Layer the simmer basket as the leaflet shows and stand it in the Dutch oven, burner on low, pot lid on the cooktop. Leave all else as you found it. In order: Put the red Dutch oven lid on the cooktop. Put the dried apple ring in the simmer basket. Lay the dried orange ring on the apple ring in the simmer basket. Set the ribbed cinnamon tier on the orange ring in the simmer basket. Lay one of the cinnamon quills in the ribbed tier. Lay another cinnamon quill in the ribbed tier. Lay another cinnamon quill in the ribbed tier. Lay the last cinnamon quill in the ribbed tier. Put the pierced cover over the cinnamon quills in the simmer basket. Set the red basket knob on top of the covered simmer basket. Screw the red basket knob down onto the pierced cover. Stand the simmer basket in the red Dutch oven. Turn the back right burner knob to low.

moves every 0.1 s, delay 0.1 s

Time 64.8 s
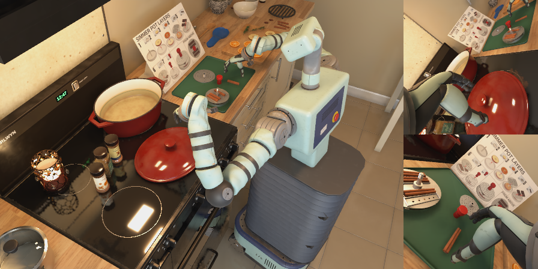C546 R537752606500600500411500545076t512495605i520584605m506583606e620723635 L480720477500600500554500416062t513498604i520423606m505424605e511728409

hold
hold
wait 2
R501505500
R501512500
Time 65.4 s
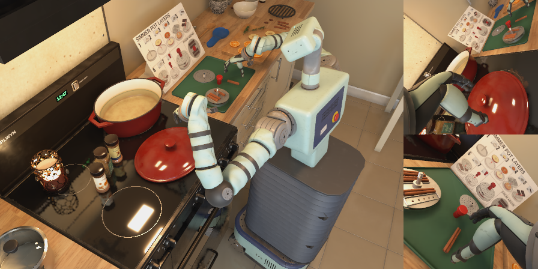C546 R537753606500600500411500545076t512495605i520584605m506583606e620723635 L480720477500600500554500416062t513498604i520423606m505424605e511728409

R502520499
R502525499t501502500i500497500m500498500
R502520500t501504500i500494500m500496500
R501513500t500504500m500496500
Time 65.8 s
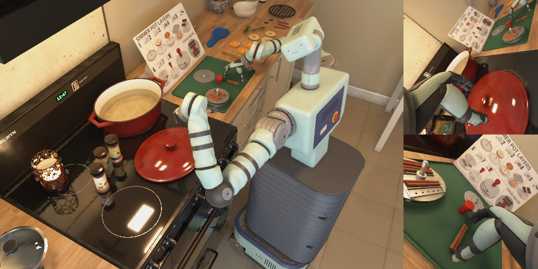C546 R537762606500600500411500545073t513497605i520582605m506582606e621730635 L480721477500600500554500416062t513498604i520423606m505424605e511728409

R501506499t500504500i500495500m500496500
Rt500504500i500494500m500496500
R502499500t500504500i500494500m500495500
Rt500504500i500495500m500495500
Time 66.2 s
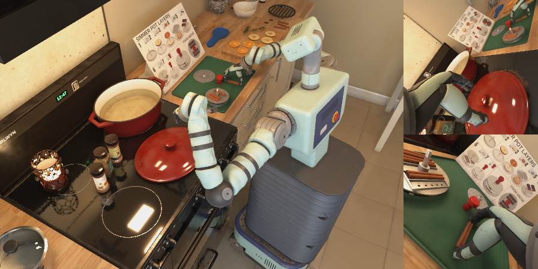C546 R537765606500600500411500545062t513502605i520575605m505577606e621731634 L480721477500600500554500416062t513498604i520423606m505424605e511728409

Rt500499500i500499500m500495500
Rm500495500
R501497500t500504500i500498500m500499499
R501490500t500510500i500496500m500499499
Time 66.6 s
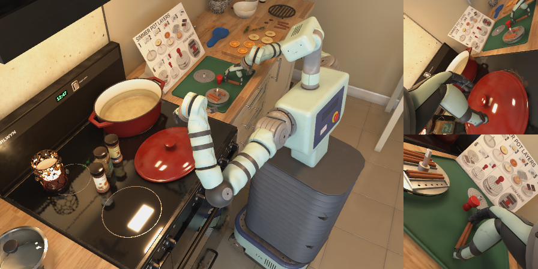C546 R537765606500600500411500545060t513500605i520573605m505573606e621731634 L480721477500600500554500416062t513498604i520423606m505424605e511728409

R501479500t500514500i499494500m500497499
R499465497
R496457492500502500500i499492500m500494500
R487467477500507500500
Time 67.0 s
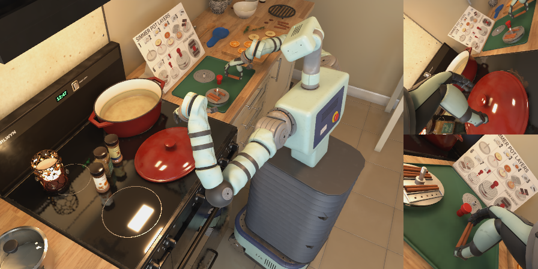C546 R536752604500600500411500546058t512503604i520573605m505574605e618721635 L480720477500600500554500416062t513498604i520423606m505424605e511728409

R477484463500512500500t501512500
R473493456500514500500e441481478
R474495457500514500500e444481473
R481496467500511500500
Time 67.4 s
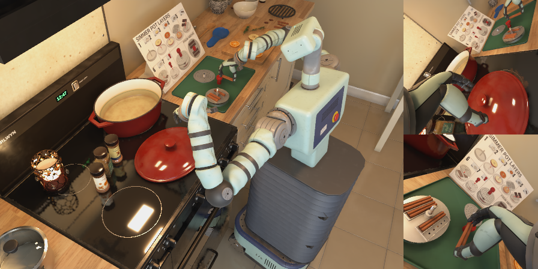C546 R524747587501600500422500563058t513503604i520573605m505573605e594712626 L480721477500600500554500416062t513498604i520423606m505424605e511728409

R488497478499507501500
R496497490499503501500
R501498498
hold
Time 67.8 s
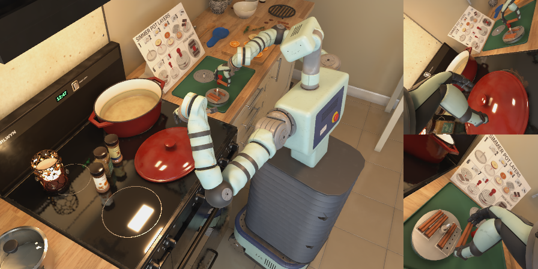C546 R521747581500600500426500568058t513503605i520573605m505573605e587708622 L480720477500600500554500416062t513498604i520423606m505424605e511728409

R501499500
hold
hold
hold
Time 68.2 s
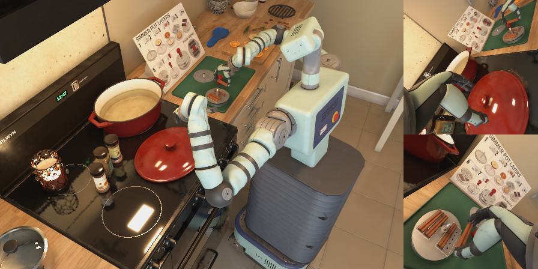C546 R521747581500600500426500568058t513503605i520573605m505573605e587708622 L480721477500600500554500416062t513498604i520423606m505424605e511728409

hold
R502505500500501500500
R501512500
R501518500
R501521500
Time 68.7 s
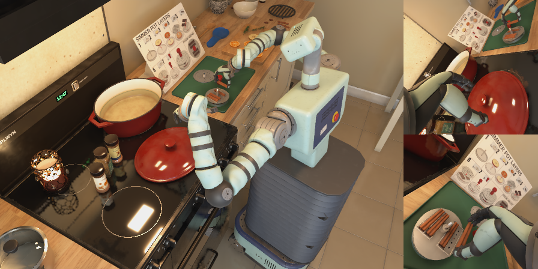C546 R521751581500600500427500568058t513503605i520573605m505573605e587711622 L480721477500600500554500416062t513498604i520423606m505424605e511728409

R502517500
R502511500t501509500i500495500m500496499
R502505500500501500500t500503500i500498500m500499500
Rt500499500i500501500m500501500
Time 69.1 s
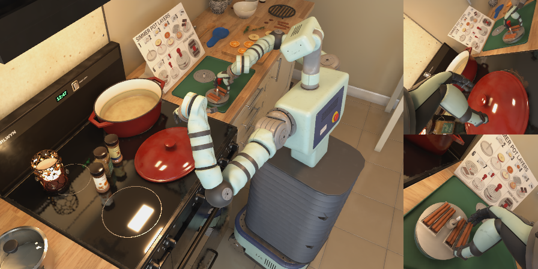C546 R521758581500600500427501568058t513503604i520573605m505573605e587715622 L480721477500600500554500416062t513498604i520423606m505424605e511728409

Rt500499500i500502500m500502500
Rt500499500i500502500m500502500
Rt500498500i500503500m500503500
Rt500496500i500506500m500506500
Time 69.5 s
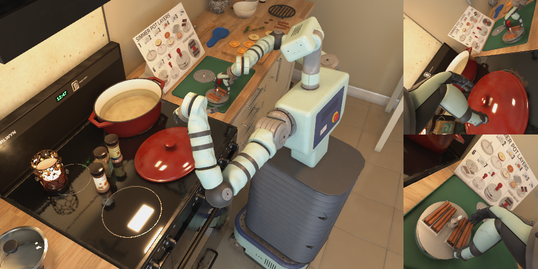C546 R521758581501600500427501569062t513501604i520575605m505575605e587715622 L480721477500600500554500416062t513498604i520423606m505424605e511728409

Rt500497500
Rt500499500
hold
hold
hold
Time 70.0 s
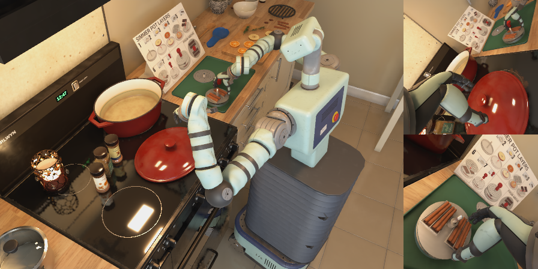C546 R521758581501600500427501569070t513498604i520580605m506581605e587715622 L480721477500600500554500416062t513498604i520423606m505424605e511728409

R501491501
R499483504500499501500t500504500i500497500m500497500e502496501
R493479515500497501500t500509500i500491500m500491500e506500504
R487479528501495501500t500513500i500488500m500488500e510504507
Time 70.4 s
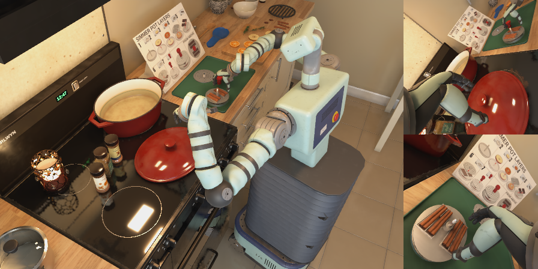C546 R519753584500600500426500567063t513501604i520577605m505577605e588714623 L480720477500600500554500416062t513498604i520423606m505424605e511728409

R483487537501493502500t500513500i500488500m500488500
R480495543501493502500t500501500i500499500m500498500
R479499544502492502500t500505500i499497500m500498500
R479500544502492503500t500501500i500497500m500498500
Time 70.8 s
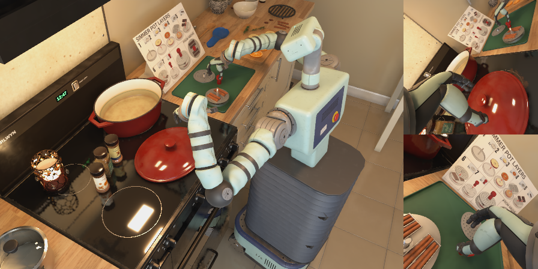C546 R510750602498600501419498559046t513510604i520569605m505569605e593719626 L480720477500600500554500416062t513498604i520423606m505424605e511728409

R480503542502493503500t500504500i500495500m500495500
R482505540502493502500t500504500i500496500m500495500
R486505531501494502500t500503500i500499500m500499500
R491503519501496502500t500507499i500497499m500497499
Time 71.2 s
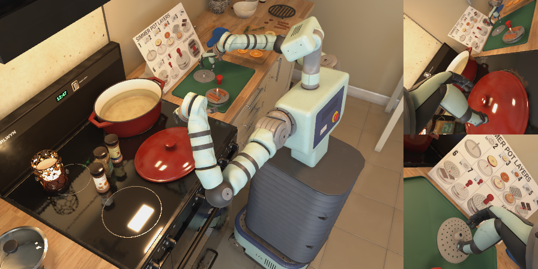C546 R501752618496600502413495550037t513515604i520564605m505564605e594724626 L480721477500600500554500416062t513498604i520423606m505424605e511728409

R497501509t500499500i500499500m500499500
Rt500503500i500497500m500497500
Rt500499500i500500501m500500501
hold
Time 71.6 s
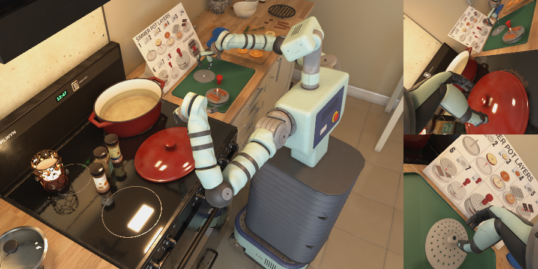C546 R500752621495600503413494549032t513517604i520562606m505562605e594724626 L480721477500600500554500416062t513498604i520423606m505424605e511728409

R501499500t500499500i500501500
hold
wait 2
R501504499
R501511499
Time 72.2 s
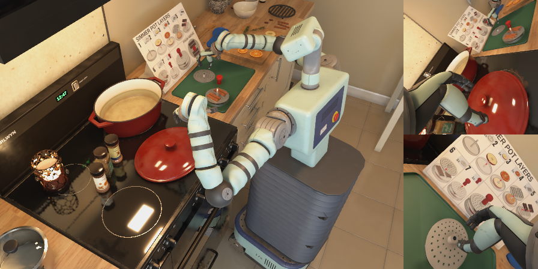C546 R500753620495600503413494549034t513516604i520562605m505563606e594725626 L480721477500600500554500416062t513498604i520423606m505424605e511728409

R501519499
R501523499t500502500i500497500m500496499
R501520500t500505500i500495500m500494499
R501513500i500495500
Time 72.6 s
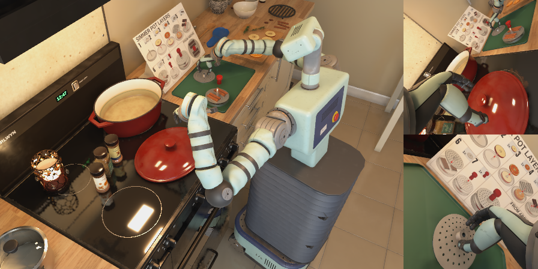C546 R500763620495600503413494549029t513518604i520560605m505560605e595730625 L480721477500600500554500416062t513498604i520423606m505424605e511728409

Rt500504500i500495500m500495500
R502500499t500504500i500495500m500496500
Ri500495500m500496500
Rt500504500i500495500m500496500
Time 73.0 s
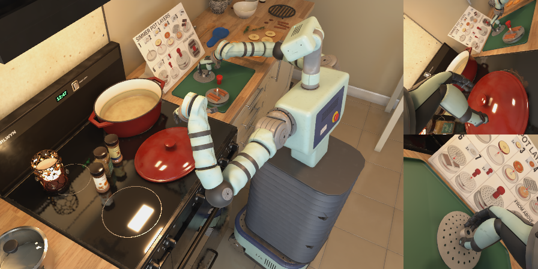C546 R500764620495600503413494549019t513523604i520554605m505554605e595731625 L480721477500600500554500416062t513498604i520423606m505424605e511728409

Rt500504500i500494500m500501500
Rt500500499i500499500m499500500
Rt501507498i499496498m500497498
Rt502514496i498493497m500493498
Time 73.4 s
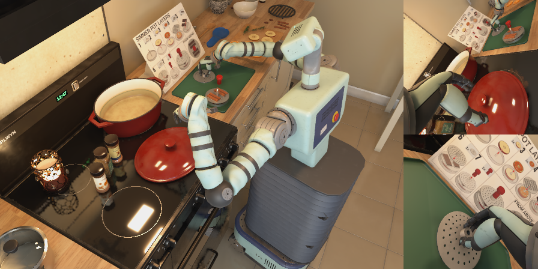C546 R500764620495600503413494549017t513524604i520552606m505554605e595731625 L480721477500600500554500416062t513498604i520423606m505424605e511728409

R501497500t501512497i499494498m500495498
R501490500
R501480500t501511497i499494498m500495498
R503466498500498500500t501512497i499493498m500494498
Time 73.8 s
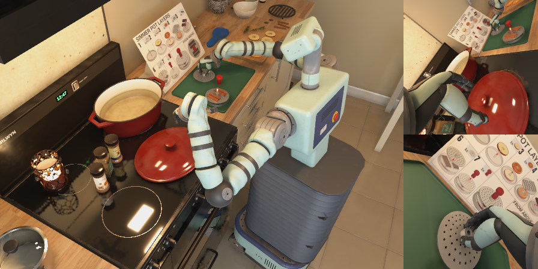C546 R500761620495600503413494549015t513525604i520551605m505553605e595729625 L480721477500600500554500416062t513498604i520423606m505424605e511728409

R505455492499495500500m500493498
R508457479500487500500t501514495i499492497m499492497
R512466466500478500500t502517494i498492497
R516480458500472500500i498492497m499492496
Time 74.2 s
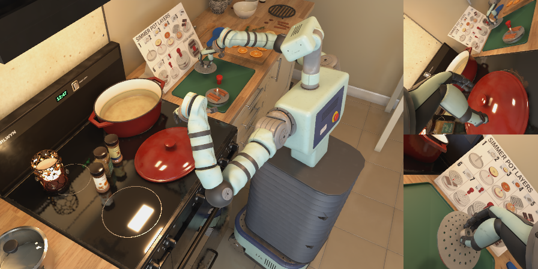C546 R502744611494600502405494531013t513525604i520550605m505552605e595721627 L480721477500600500554500416062t513498604i520423606m505424605e511728409

R517492453500469500500
R517498451499468500500
R517501451499467500500
R517504452499468500500
